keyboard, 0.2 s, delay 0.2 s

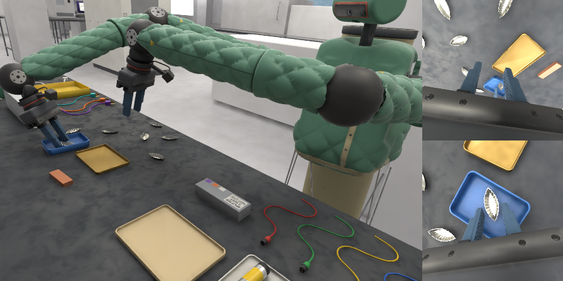R -442 391 788, 46 89 -2, -9 2 -100, 32. L -214 272 780, -22 97 9, -38 0 -92, 40. Camera 1274, 3 42 91, 100 -6 0

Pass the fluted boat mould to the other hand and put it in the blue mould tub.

R> a9 r39 z8
